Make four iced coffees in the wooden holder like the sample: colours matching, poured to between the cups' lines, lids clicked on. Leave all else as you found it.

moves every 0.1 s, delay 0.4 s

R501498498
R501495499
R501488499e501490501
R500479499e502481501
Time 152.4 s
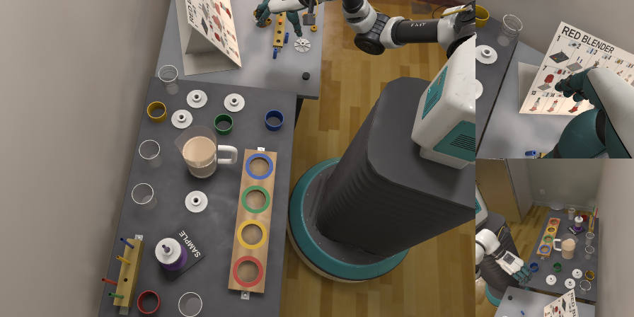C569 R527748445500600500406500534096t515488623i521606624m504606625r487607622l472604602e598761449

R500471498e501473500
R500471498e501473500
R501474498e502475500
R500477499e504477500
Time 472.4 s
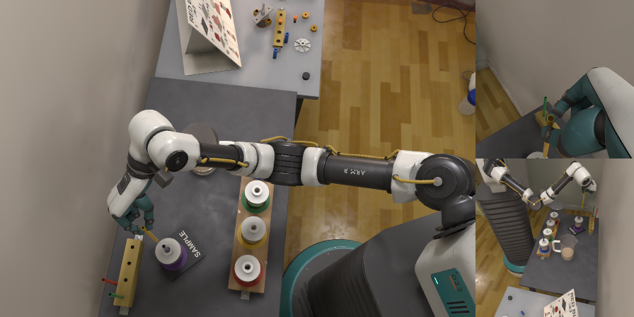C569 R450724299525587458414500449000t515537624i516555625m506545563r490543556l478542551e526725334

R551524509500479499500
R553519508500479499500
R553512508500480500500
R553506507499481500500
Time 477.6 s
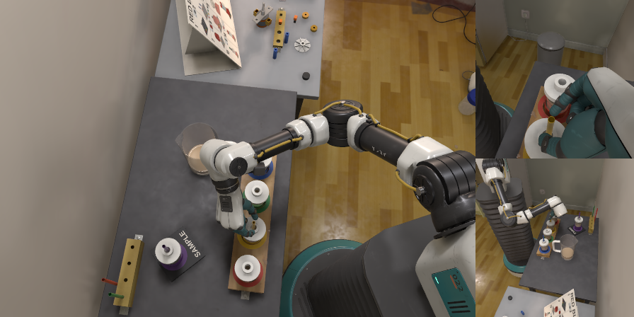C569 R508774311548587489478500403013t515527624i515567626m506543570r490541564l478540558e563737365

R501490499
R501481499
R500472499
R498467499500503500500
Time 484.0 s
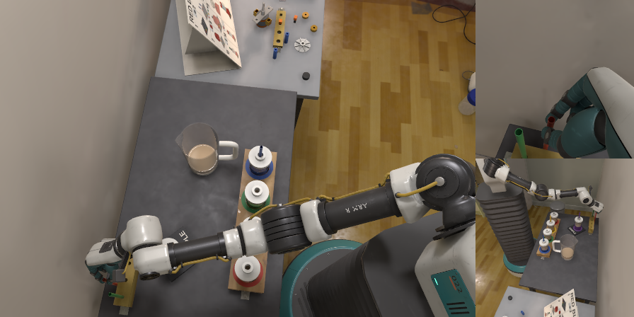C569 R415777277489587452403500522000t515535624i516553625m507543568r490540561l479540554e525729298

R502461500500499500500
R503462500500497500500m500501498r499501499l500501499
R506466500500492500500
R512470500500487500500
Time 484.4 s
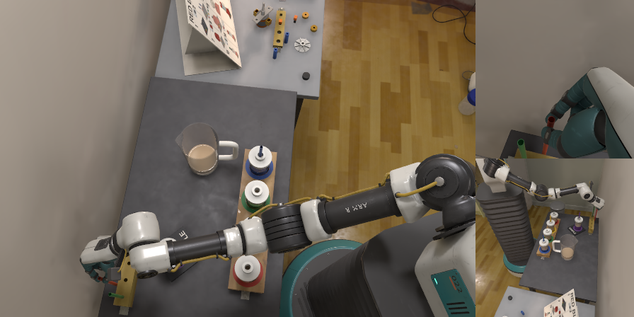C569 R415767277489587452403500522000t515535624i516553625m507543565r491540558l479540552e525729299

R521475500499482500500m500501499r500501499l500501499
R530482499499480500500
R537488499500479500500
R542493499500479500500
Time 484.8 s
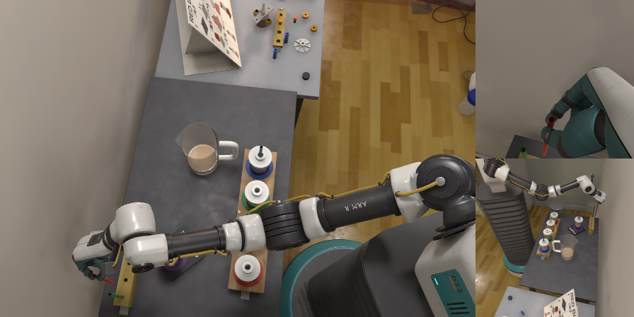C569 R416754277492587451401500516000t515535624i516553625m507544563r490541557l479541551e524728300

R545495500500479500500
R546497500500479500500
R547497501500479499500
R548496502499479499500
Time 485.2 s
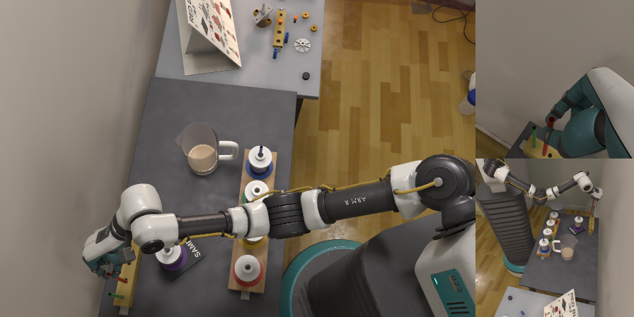C569 R428748277505587451400500490000t515535624i516553625m507545562r490542556l478542551e526731306

R548495504499480499500
R548495505500480499500
R549494506500479499500
R550493506499479499500
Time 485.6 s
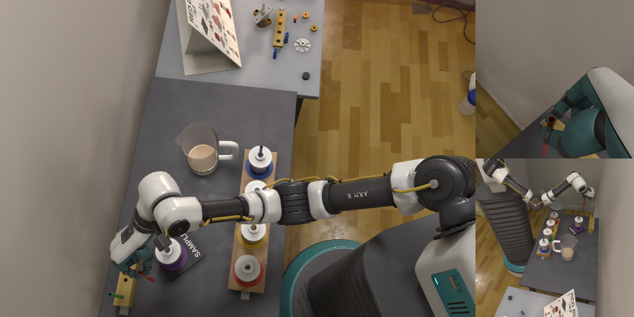C569 R446747278518587454407500464000t515535624i516553625m507545562r490542556l478542551e531738315

R551492506499481500500
R553491505500482499500
R555489505500483499500
R555488504500484499500
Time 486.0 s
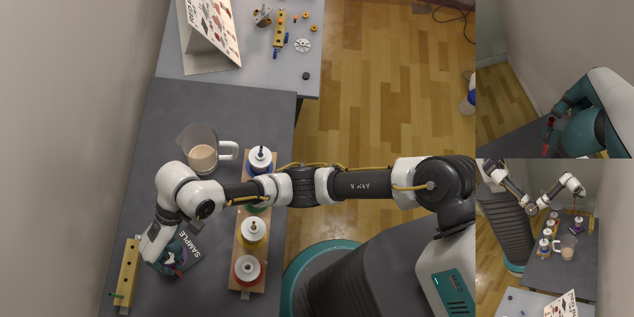C569 R464745281529587461420500440000t515536624i516553625m507545562r490542556l478542551e537742326

R554490504499485499500
R551494503499486499500
R540498502499489499500
R526502501499492499500
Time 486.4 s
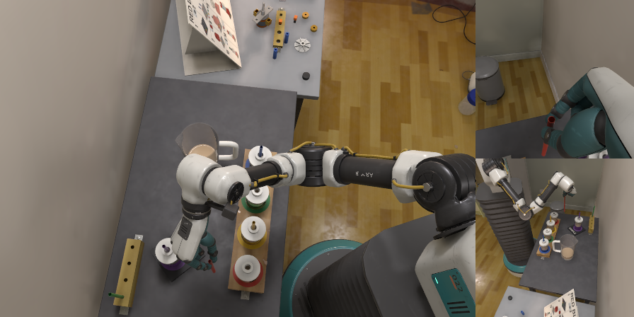C569 R485742283538587469436500423000t515536624i516553625m507545562r490542556l478542551e544743340

R513503499500495499500
R505502499500498499500
hold
hold
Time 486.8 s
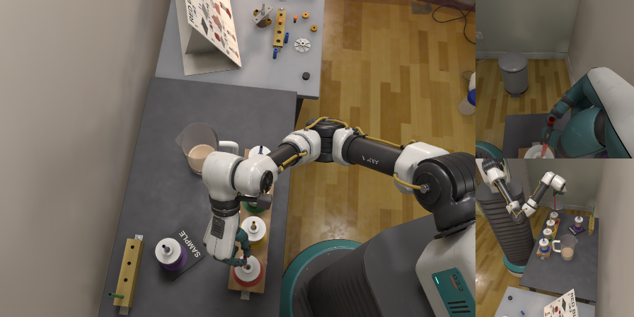C569 R502740285542587475450499413000t515536624i516553625m507545562r490542556l478542551e551738355

hold
hold
hold
R500499498
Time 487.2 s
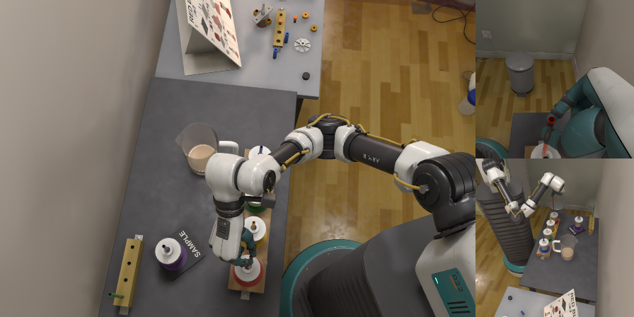C569 R505741285544587476453500412000t515536624i516553625m507545562r490542556l478542551e553738357

hold
hold
R500499499t503513496i502488496r500501500
hold
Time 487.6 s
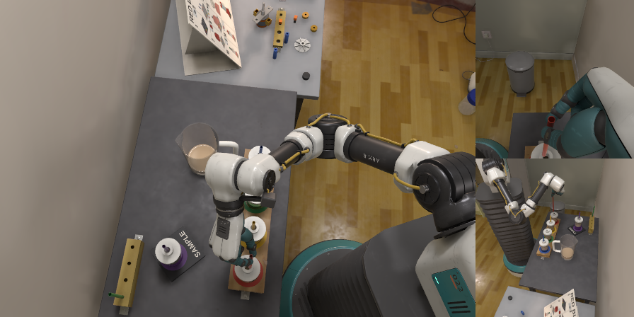C569 R505741286544587476453500412000t515536624i516553625m507545562r490542556l478542551e553738357

hold
R500500499
R500502499
R499504500
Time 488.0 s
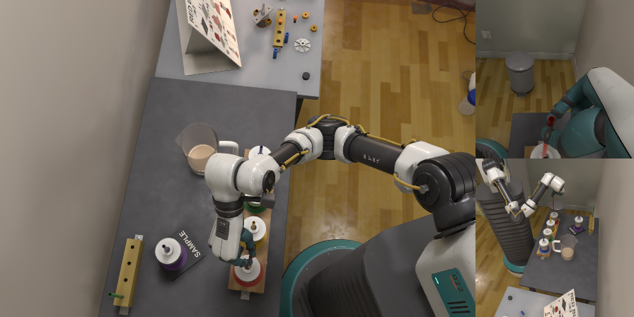C569 R504741285544587476453500412000t515536624i516554626m507545562r490543556l478542551e553738357

R498506500
R498508500
R499508499
R500506499
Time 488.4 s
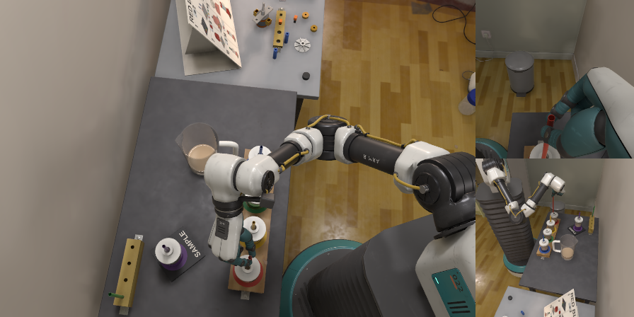C569 R504742286544587476453500412000t516536624i516554626m507545562r490543556l478542551e553738356

R500504499
hold
hold
hold
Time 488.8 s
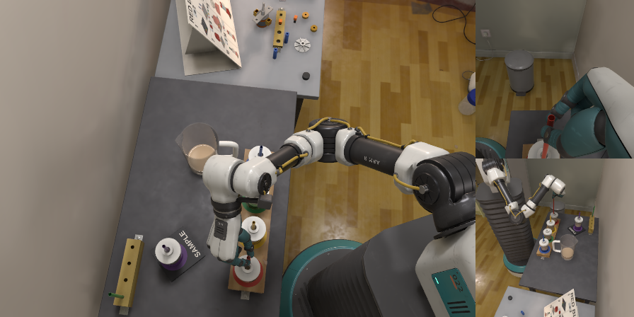C569 R503746286544587476453500412000t516536624i516554626m507545562r490543556l478542551e554740355

R501498499
R501496499
R501493499
R501490499
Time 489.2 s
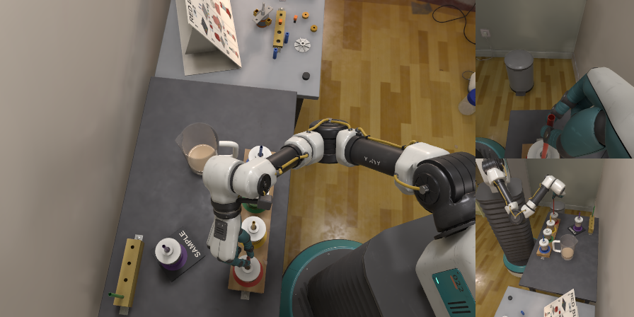C569 R503746286544587476453499412000t516536624i516554626m507545562r490543556l478542551e554740355

R501490499
R500492499
R500495499
hold
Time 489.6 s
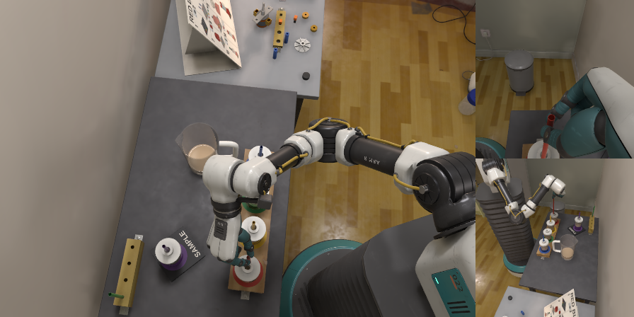C569 R503745286544587476453500412000t516536624i516554626m507545562r490543556l478542551e554740355

Rt501512496i503486494
hold
hold
R501499498t501510497i501489496
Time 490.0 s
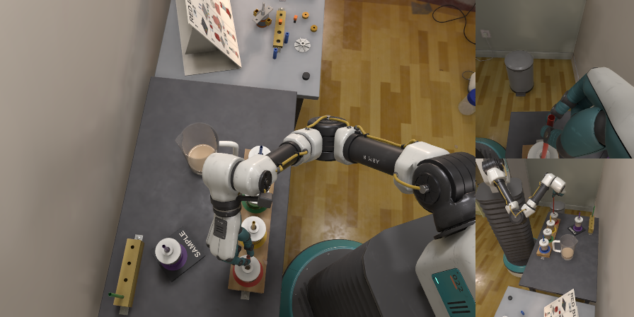C569 R503743286544587476453500412000t516536624i516554626m507545562r490543556l478542551e553739356

R501499496t501506499i499493498
R500499494t501505499i499494498m500499502r500500501l500500501
R499500493r500499501l500500502
R498501493t502506498i501494498m500499503r500499502l501499502
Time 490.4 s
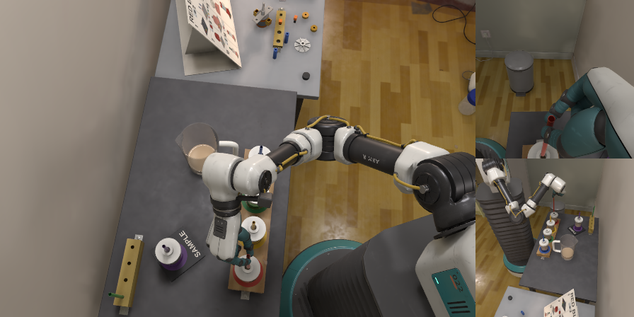C569 R503743286544587476453500412000t515536624i518554626m507545562r490543556l478542551e553739356

R499501493
R499500494
R500499496
hold
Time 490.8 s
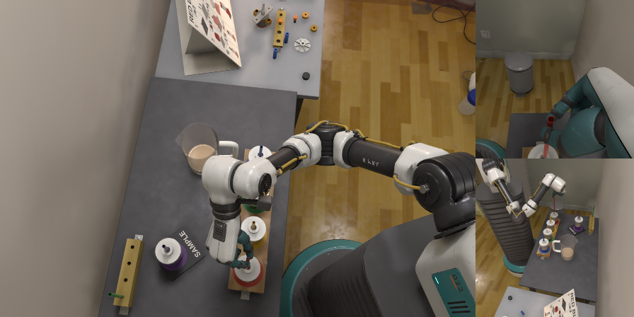C569 R503743284544587476453500412000t515535624i516554626m507544564r490542557l478542552e552740353

hold
R501500500
R501501501i501493498
R502504502t500507498
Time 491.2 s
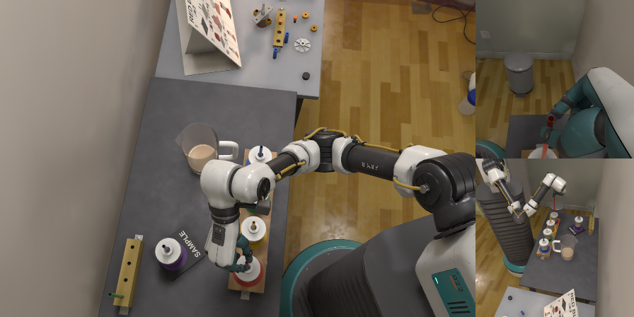C569 R502744283544587476453500412000t516535624i516554626m507544565r490542558l479541553e552743350

R502506502
R502506501i501492497m500500499r500500499
R501504500t501508498l500501499
Rm500501499
